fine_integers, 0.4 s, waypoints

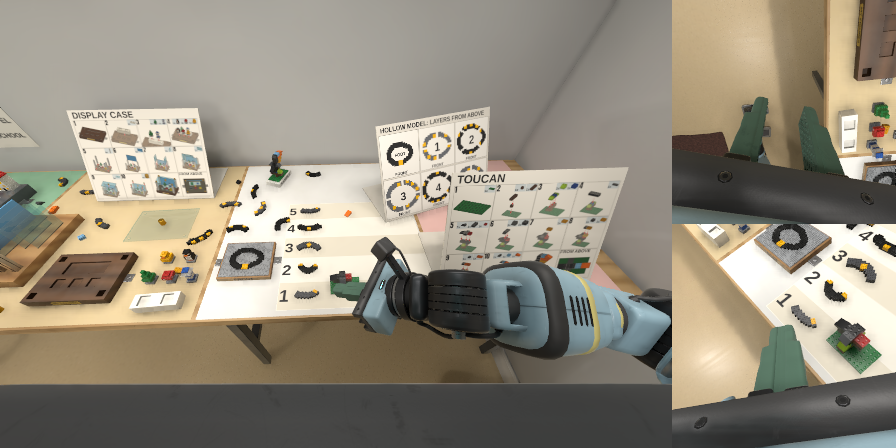R 356 -11 170, 36 70 -61, 88 -47 -1, 0. L 259 633 243, 0 1 -100, 96 -30 0, 30. Base. Head 0 48. Camera 149 -1 589, 67 0 -74, 0 -100 0
35626,-1085,16957,-21174,-12686,-10321,0,25891,63346,24274,-25234,-18613,-27,3000,0,0,0,-9,8374

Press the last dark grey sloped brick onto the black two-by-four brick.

35629,-1013,16947,-21184,-12692,-10315,0,25896,63425,24213,-25242,-18619,-14,3000,684,4963,-380,-1,8374
